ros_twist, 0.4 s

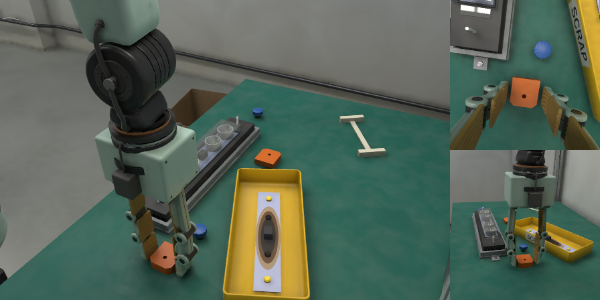R 124 -564 28, 0 0 -100, -2 -100 0, 61. Camera -242 -914 578, 70 42 -57, 49 -87 -4

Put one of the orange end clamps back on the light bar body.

twist: {linear: {x: 0.000, y: 0.000, z: 0.000}, angular: {x: 0.00, y: 0.00, z: 0.00}}
gripper: {position: 0.040}
